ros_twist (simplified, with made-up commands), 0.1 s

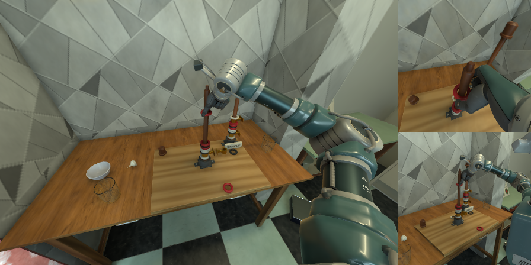R 588 -288 354, 34 29 -89, 66 -75 1, 30, tips 16 15 124, 15 75 125, 6 45 62, -10 43 56, -22 42 51. Base. Head -25 35. Camera 133 -42 609, 74 -34 -58, -42 -91 0

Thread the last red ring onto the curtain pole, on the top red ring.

twist: {linear: {x: 0.006, y: -0.007, z: -0.238}, angular: {x: 0.00, y: 0.00, z: 0.00}}
gripper: {position: 0.015}
thumb: {thumb_x: 0.000, thumb_y: 0.000, thumb_z: 0.000}
index: {index_x: 0.000, index_y: 0.000, index_z: 0.000}
middle: {middle_x: 0.000, middle_y: 0.000, middle_z: 0.000}
ring: {ring_x: 0.000, ring_y: 0.000, ring_z: 0.000}
little: {little_x: 0.000, little_y: 0.000, little_z: 0.000}
cmd_vel: {linear: {x: 0.000, y: 0.000}, angular: {z: 0.00}}
head: {pan: 0.00, tilt: 0.00}
